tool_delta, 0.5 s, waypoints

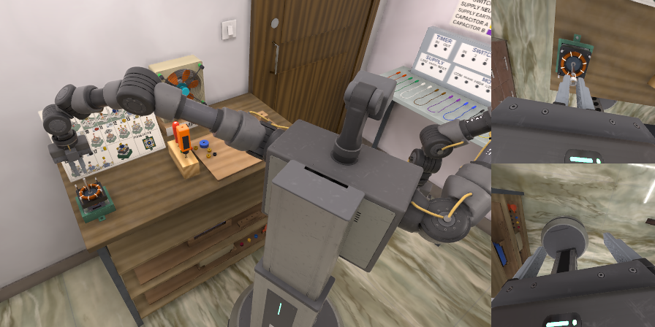R 580 848 727, 0 100 0, 81 0 -58, 110. L -547 746 766, -1 100 0, 84 0 54, 14. Base. Camera 1762, 2 67 74, 100 -2 0

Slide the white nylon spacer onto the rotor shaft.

R500500500 L502500534500500500495 B500500500
